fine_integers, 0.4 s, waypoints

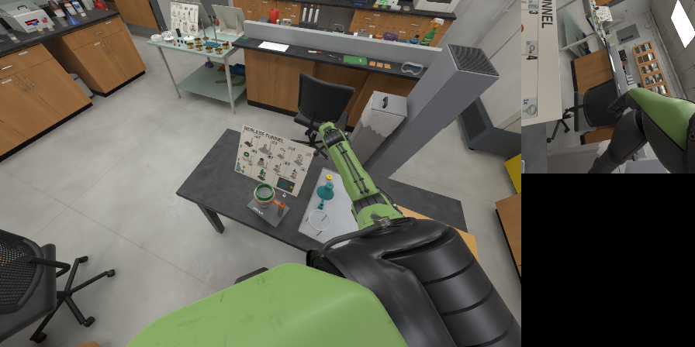R 579 -556 309, 12 -60 -79, 98 -7 20, 96, tips 15 -9 124, 23 103 125, 7 103 125, -10 40 66. Base. Camera 117 -26 912, 53 -20 -83, -35 -94 0
57927,-55630,30936,19154,16643,-4338,9600,1489,-878,12407,2337,10294,12494,654,10298,12532,-986,4035,6614,0,0,0

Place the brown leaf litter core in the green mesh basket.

58730,-62851,32246,17760,16242,-5380,9600,1494,-811,12452,2341,10298,12492,647,10330,12521,-988,4034,6624,6,-1,-2
